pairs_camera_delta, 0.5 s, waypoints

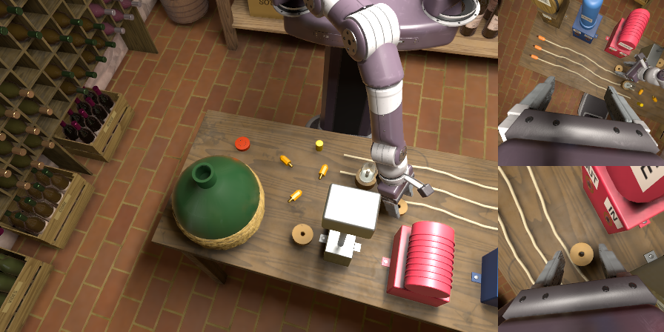R 411 99 996, 41 60 69, -60 74 -30, 65. L 623 -159 708, 9 76 64, -99 0 15, 94. Base. Camera 1037, -13 -46 -88

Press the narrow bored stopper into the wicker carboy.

R: position x=+3 y=+10 z=+22 rotation rx=+0.0 ry=+0.3 rz=-0.2 | L: position x=+0 y=+0 z=+0 | base forward=+0 left=+0 turn_left=+0.0
